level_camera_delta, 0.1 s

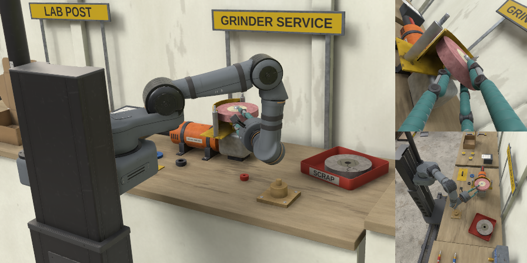R 113 587 1778, -20 -3 98, 0 -100 -3, 37. Camera 753, -2 33 94, 100 6 0

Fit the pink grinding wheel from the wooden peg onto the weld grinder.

R500504499502500500463
